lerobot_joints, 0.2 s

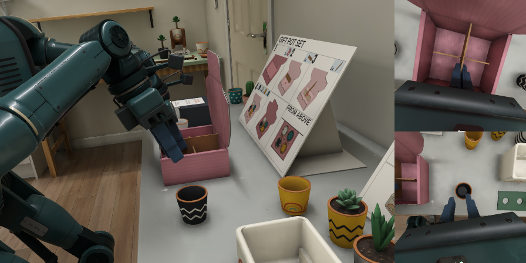R joints 57 60 -48 126 -116 98 39, 442 -263 134, 38 -3 -92, 24 -96 13, 26. L joints 77 6 -85 92 -123 92 84, 470 -54 61, 34 0 -94, 0 -100 -1, 2. Torso joints 334. Base. Camera 432 -792 363, 10 93 -35, 98 -14 -10
{"right_j1.pos": 57.4, "right_j2.pos": 60.0, "right_j3.pos": -48.5, "right_j4.pos": 125.8, "right_j5.pos": -116.0, "right_j6.pos": 98.0, "right_j7.pos": 38.5, "right_grip.pos": 23, "left_j1.pos": 77.3, "left_j2.pos": 6.0, "left_j3.pos": -85.4, "left_j4.pos": 91.8, "left_j5.pos": -122.6, "left_j6.pos": 91.9, "left_j7.pos": 83.8, "left_grip.pos": 2, "t1.pos": 333.7, "forward.pos": 0.0, "left.pos": 0.0, "turn_left.pos": 0.0}

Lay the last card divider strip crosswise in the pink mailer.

{"right_j1.pos": 57.4, "right_j2.pos": 60.0, "right_j3.pos": -48.5, "right_j4.pos": 125.7, "right_j5.pos": -116.0, "right_j6.pos": 98.1, "right_j7.pos": 38.5, "right_grip.pos": 23, "left_j1.pos": 76.1, "left_j2.pos": 6.0, "left_j3.pos": -86.4, "left_j4.pos": 91.5, "left_j5.pos": -123.8, "left_j6.pos": 90.7, "left_j7.pos": 84.0, "left_grip.pos": 0, "t1.pos": 333.7, "forward.pos": 0.0, "left.pos": 0.0, "turn_left.pos": 0.0}
